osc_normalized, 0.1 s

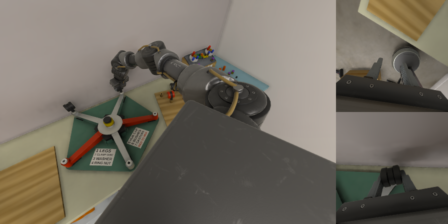R 753 -460 103, 49 -7 -87, -15 -99 0, 45. L 400 310 204, 0 0 -100, -12 -99 0, 51. Base. Head -57 52. Camera 92 -64 709, 33 -52 -79, -84 -54 0

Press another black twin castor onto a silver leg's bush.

[0.000, 0.000, -0.003, 0.000, 0.000, 0.000, -0.13, 0.000, 0.000, 0.000, 0.000, 0.000, 0.000, 0.08, 0.000, 0.000, 0.000, 0.000, 0.000]
